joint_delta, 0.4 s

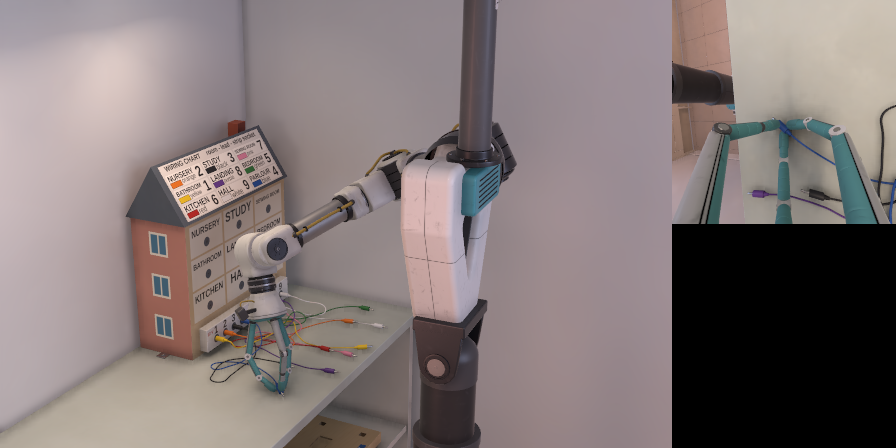R joints 62 47 -91 107 85 -72 95, 427 -149 15, -27 21 -94, 75 -57 -34, 11, tips 0 -14 199, 9 5 200, -9 5 199. Torso joints 522. Base. Camera -472 1439 1011, 41 -85 -33, -90 -43 -1

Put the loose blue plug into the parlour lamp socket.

R521509494522512494513489t500509497i486492494m514494494 T499 B500500500
